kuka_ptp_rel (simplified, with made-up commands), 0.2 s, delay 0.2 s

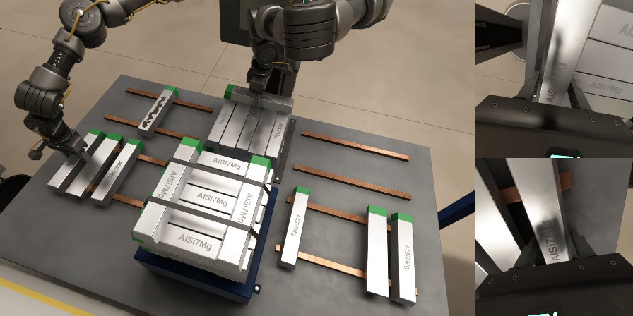R joints 87 37 -125 43 -61 24 -78, 607 -527 20, 0 0 -100, 0 -100 0, 62. L joints 103 -18 -107 136 -67 -5 150, 235 -2 116, 0 0 -100, 100 -1 0, 54. Torso joints 790. Base. Camera 936 121 788, -54 -15 -83, -29 96 2

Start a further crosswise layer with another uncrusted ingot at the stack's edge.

R: PTP_REL {A1 -0.06, A2 -0.20, A3 -0.11, A4 -0.31, A5 -0.02, A6 0.19, A7 -0.05}
R: GRIP(16.4)
L: PTP_REL {A1 -0.02, A2 0.14, A3 -0.01, A4 0.02, A5 0.01, A6 0.00, A7 -0.12}
L: GRIP(68.6)
